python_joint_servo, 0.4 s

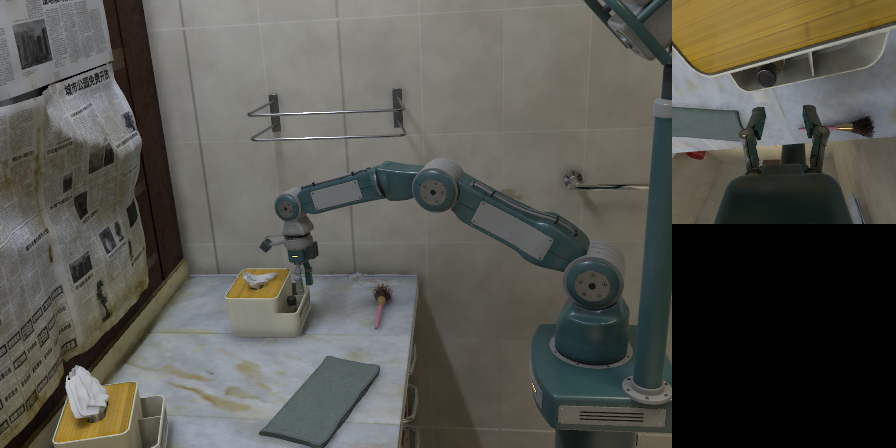R joints 13 56 51 5 78 -2, 663 -136 113, -7 10 -99, -21 -97 -8, 42. Base. Camera 276 1415 873, 18 -92 -36, -98 -16 -7
arm.servo_j([0.234, 0.973, 0.895, 0.082, 1.365, -0.042])
arm.gripper.move(0.042)
base.move(0.000, 0.000, 0.000)

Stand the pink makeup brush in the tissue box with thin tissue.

arm.servo_j([0.305, 0.948, 0.989, 0.186, 1.410, 0.116])
